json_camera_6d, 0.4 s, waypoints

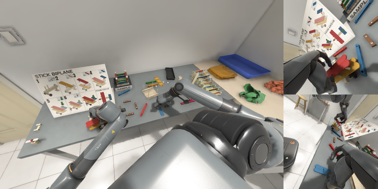R 140 92 670, 1 66 75, -100 4 -2, 23, tips 17 19 108, 26 73 109, 6 44 74, -13 40 66. L -260 149 564, -34 76 55, 65 61 -45, 17, tips 17 -23 108, 26 -68 110, 6 -45 63, -14 -43 56. Base. Camera 610, 0 -66 -75
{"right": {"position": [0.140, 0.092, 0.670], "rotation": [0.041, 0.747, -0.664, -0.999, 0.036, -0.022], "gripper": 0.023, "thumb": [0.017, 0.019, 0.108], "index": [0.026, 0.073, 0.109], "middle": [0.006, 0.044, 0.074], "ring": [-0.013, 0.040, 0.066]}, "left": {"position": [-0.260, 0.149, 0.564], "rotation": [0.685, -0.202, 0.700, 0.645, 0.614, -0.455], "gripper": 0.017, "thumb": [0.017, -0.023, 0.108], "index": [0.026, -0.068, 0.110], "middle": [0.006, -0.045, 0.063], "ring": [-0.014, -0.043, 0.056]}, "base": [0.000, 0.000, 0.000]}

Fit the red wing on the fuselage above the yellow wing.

{"right": {"position": [0.140, 0.092, 0.670], "rotation": [0.041, 0.747, -0.664, -0.999, 0.036, -0.021], "gripper": 0.023, "thumb": [0.017, 0.019, 0.108], "index": [0.026, 0.073, 0.109], "middle": [0.006, 0.044, 0.075], "ring": [-0.013, 0.041, 0.066]}, "left": {"position": [-0.261, 0.161, 0.578], "rotation": [0.680, -0.205, 0.704, 0.647, 0.620, -0.445], "gripper": 0.002, "thumb": [0.018, -0.032, 0.105], "index": [0.025, -0.059, 0.106], "middle": [0.006, -0.045, 0.064], "ring": [-0.014, -0.043, 0.056]}, "base": [0.000, 0.000, -0.001]}
